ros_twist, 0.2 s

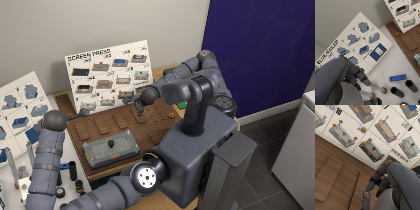R 474 -190 73, 0 -1 -100, 87 -49 0, 8, tips 18 31 107, 18 62 108, 7 45 64, -10 42 58, -22 42 52. L 400 310 321, -1 0 -100, -97 25 1, 14, tips 15 -27 124, 15 -67 125, 6 -43 74, -10 -40 66, -21 -39 60. Base. Camera -383 739 1311, 46 -57 -68, -73 -67 7

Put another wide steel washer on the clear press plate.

right_twist: {linear: {x: -0.043, y: 0.231, z: 0.017}, angular: {x: 0.00, y: 0.01, z: 0.61}}
right_gripper: {position: 0.000}
right_thumb: {thumb_x: 0.000, thumb_y: 0.000, thumb_z: 0.000}
right_index: {index_x: 0.000, index_y: 0.000, index_z: 0.000}
right_middle: {middle_x: 0.000, middle_y: 0.000, middle_z: 0.000}
right_ring: {ring_x: 0.000, ring_y: 0.000, ring_z: 0.000}
right_little: {little_x: 0.000, little_y: 0.000, little_z: 0.000}
left_twist: {linear: {x: 0.000, y: 0.000, z: 0.000}, angular: {x: 0.00, y: 0.00, z: 0.00}}
left_gripper: {position: 0.014}
left_thumb: {thumb_x: 0.000, thumb_y: 0.000, thumb_z: 0.000}
left_index: {index_x: 0.000, index_y: 0.000, index_z: 0.000}
left_middle: {middle_x: 0.000, middle_y: 0.000, middle_z: 0.000}
left_ring: {ring_x: 0.000, ring_y: 0.000, ring_z: 0.000}
left_little: {little_x: 0.000, little_y: 0.000, little_z: 0.000}
cmd_vel: {linear: {x: 0.000, y: 0.000}, angular: {z: 0.00}}
